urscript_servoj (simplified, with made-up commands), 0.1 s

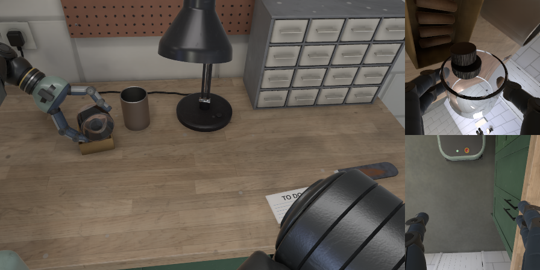R joints -32 113 122 0 -113 -58, 474 95 1161, 0 0 -100, 0 100 0, 126, tips 0 -75 146, 12 74 147, -12 74 147. L joints 92 85 122 52 -106 110, 215 639 1009, 77 -29 -56, 63 42 65, 71, tips 0 46 146, 12 -42 146, -12 -44 146. Torso joints 686. Camera 387 38 1547, 11 70 -70, 99 -12 4
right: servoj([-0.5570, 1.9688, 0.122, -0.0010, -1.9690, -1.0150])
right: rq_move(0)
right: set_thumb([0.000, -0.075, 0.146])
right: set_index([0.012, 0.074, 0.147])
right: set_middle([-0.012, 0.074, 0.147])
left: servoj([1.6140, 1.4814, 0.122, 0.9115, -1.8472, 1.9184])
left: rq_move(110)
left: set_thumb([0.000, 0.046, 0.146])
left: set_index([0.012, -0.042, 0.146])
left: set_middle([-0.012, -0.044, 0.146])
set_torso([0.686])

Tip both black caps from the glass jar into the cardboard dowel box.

left: servoj([1.6266, 1.4624, 0.132, 0.9589, -1.8796, 1.9994])
left: rq_move(140)
left: set_thumb([0.000, 0.032, 0.145])
left: set_index([0.012, -0.031, 0.146])
left: set_middle([-0.012, -0.031, 0.146])
